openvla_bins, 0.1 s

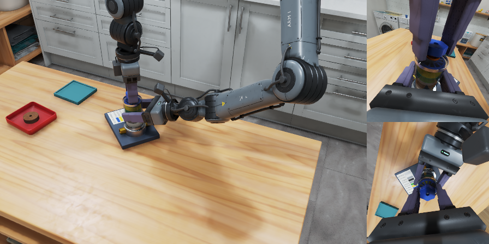R -158 -86 1132, -1 78 62, 24 61 -76, 41. L -165 -36 1175, -92 0 40, 32 -59 74, 61. Base. Camera 809, 1 -78 -63

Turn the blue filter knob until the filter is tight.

128 128 128 128 128 128 98 128 128 128 128 128 128 148 128 128 128
